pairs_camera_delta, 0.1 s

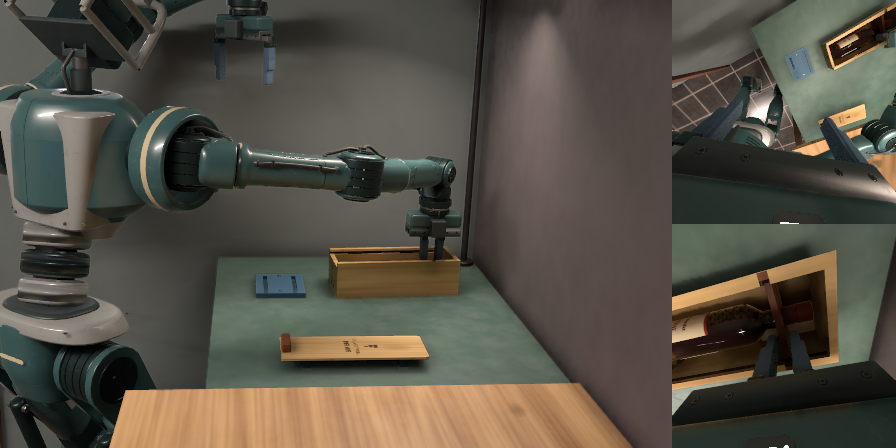R 203 91 1872, -5 96 27, 99 0 17, 18. L -187 -301 1758, -3 96 27, 85 17 -50, 110. Base. Camera 1486, 3 -96 -27

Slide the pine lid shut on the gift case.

R: position x=+1 y=-24 z=-7 | L: position x=+0 y=+0 z=+0 | base forward=+0 left=+0 turn_left=+0.0
